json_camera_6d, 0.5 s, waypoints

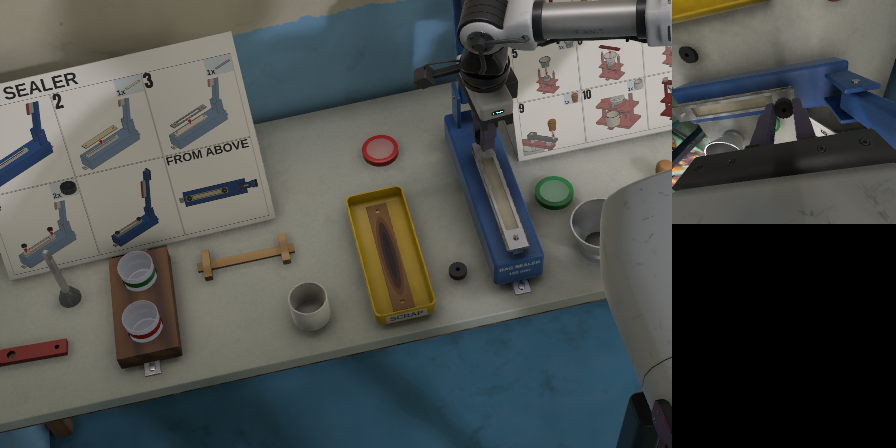R 219 -134 1659, 10 59 80, -25 -76 59, 24. Camera 1384, -10 -59 -80
{"arm": {"position": [0.219, -0.134, 1.659], "rotation": [-0.962, 0.264, -0.073, -0.255, -0.765, 0.592], "gripper": 0.024}}

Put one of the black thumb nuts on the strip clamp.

{"arm": {"position": [0.220, -0.127, 1.668], "rotation": [-0.962, 0.263, -0.071, -0.253, -0.766, 0.592], "gripper": 0.000}}
